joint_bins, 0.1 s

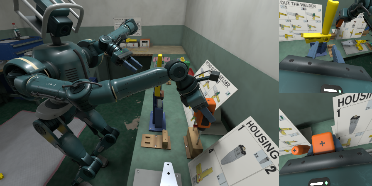R joints 89 10 -65 39 -122 66 18, 760 -129 230, 63 10 -77, 16 -99 0, 42. L joints 122 29 -96 132 -123 83 99, 439 35 316, 85 -16 -50, -18 -98 0, 44. Torso joints 306. Base. Camera 651 -580 552, -27 82 -50, 95 30 -3

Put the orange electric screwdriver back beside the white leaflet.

128 128 128 128 128 128 128 70 128 128 128 128 128 128 128 102 128 128 128 128
